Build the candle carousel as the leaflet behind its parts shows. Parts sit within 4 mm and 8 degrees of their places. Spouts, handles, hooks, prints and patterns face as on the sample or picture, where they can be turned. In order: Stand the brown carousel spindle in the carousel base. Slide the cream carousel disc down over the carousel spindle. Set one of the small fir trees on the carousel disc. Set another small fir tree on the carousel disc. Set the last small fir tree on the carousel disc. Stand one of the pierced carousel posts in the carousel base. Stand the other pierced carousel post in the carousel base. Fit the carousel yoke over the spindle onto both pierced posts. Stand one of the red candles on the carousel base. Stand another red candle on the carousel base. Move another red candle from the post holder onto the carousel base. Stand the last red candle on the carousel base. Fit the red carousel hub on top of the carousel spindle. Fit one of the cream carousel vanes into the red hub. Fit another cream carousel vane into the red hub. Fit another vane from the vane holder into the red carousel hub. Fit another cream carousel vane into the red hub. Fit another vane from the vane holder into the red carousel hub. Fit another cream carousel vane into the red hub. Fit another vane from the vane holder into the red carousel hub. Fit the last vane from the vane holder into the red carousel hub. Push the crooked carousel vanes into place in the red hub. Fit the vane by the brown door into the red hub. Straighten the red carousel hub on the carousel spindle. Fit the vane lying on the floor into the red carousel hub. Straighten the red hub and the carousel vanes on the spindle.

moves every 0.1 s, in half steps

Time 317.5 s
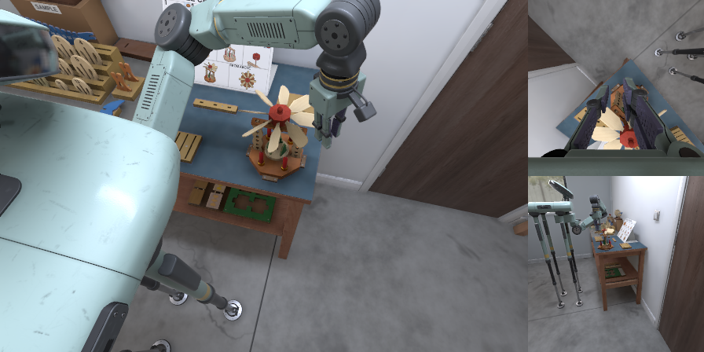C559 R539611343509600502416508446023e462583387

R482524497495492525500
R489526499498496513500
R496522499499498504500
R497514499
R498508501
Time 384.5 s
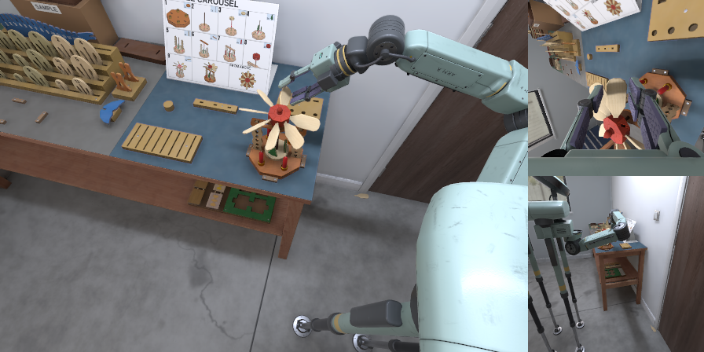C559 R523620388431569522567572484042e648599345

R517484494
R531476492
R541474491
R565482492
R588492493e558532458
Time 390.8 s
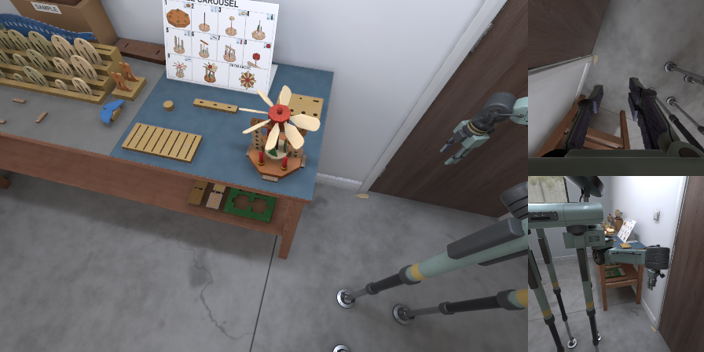C559 R681705395500600500519500402042e739610334

R500540500e500538500
R500546500e501542502
R500548500e499544504
R500542500e501540502
R500536500e500536500
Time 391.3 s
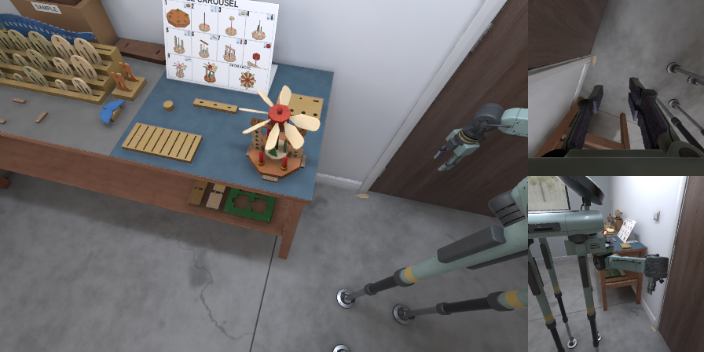C559 R681717395500600500519500402042e739620335

R500534500e500534500
R500534500e500534500
R500534500e500534500
R500536500e500536500
R500534500e500534500
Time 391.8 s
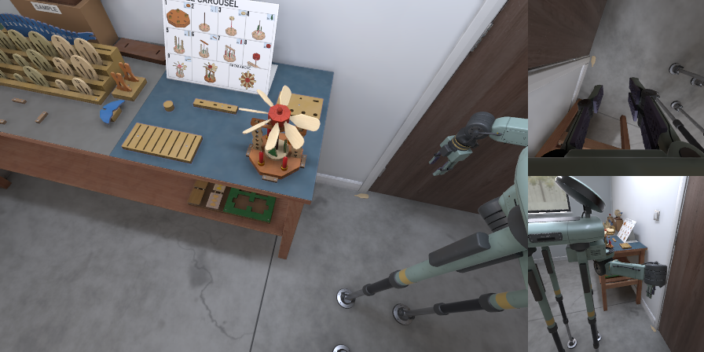C559 R681726395500600500519500402042e739630335

R500532500e500532500
R500534500e500534500
R498532501e499534498
R500540500e500540500
R500540500e500538500
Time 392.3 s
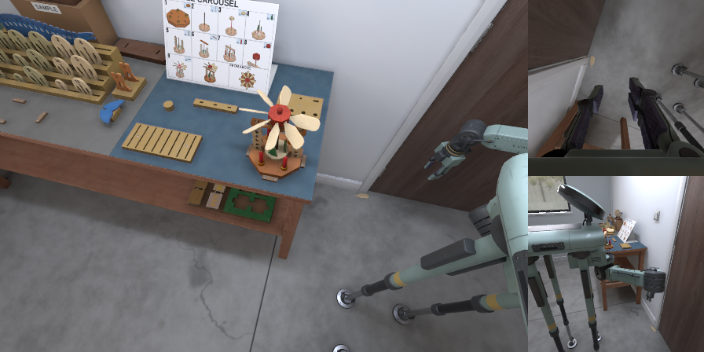C559 R681735395500600500519500402042e739639335

R500538500e500538500
R500538500e500540500
R500536500e499538498
R500542500e500540500
R500542500e500542500
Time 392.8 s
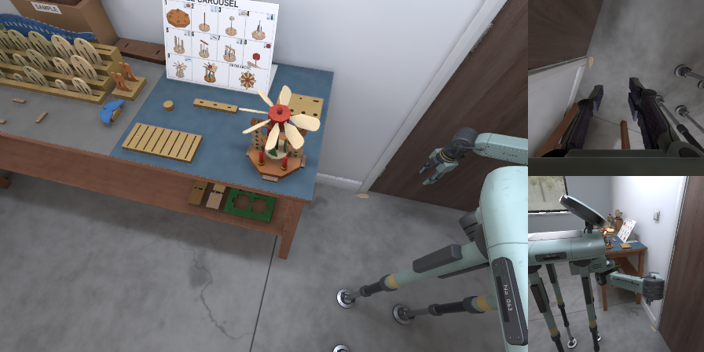C559 R681746395500600500519500402042e739649335

R500542500e500542500
R500540500e500542500
R500540500e500540500
R500542500e500540500
R500542500e500542500
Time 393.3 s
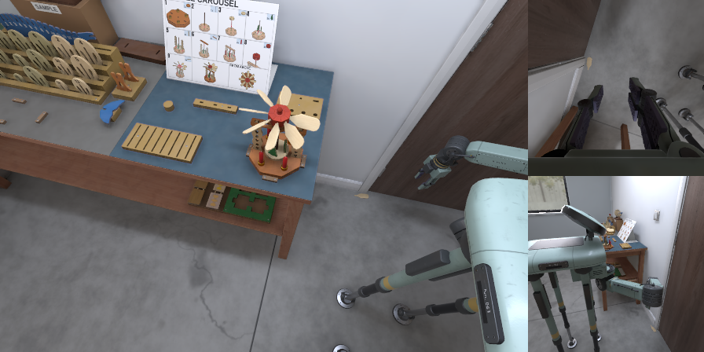C559 R681757395500600500519500402042e739660335

R500540500e500542500
R500538500e500540500
R500540500e500538500
R500540500e500540500
R500540500e500540500
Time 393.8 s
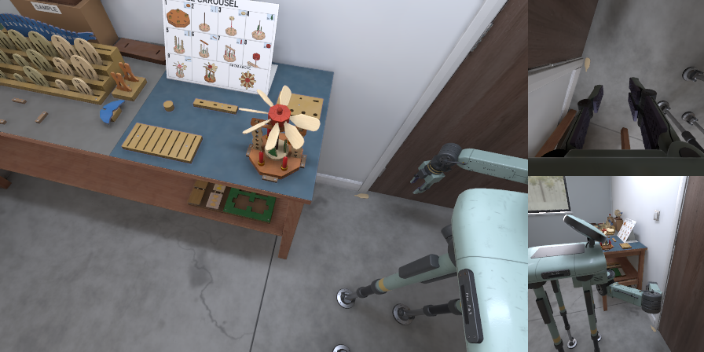C559 R681767395500600500519500402042e739671335

R500536500e500538500
R500538500e500536500
R500540500e500538500
R500540500e500540500
R500538500e500540500
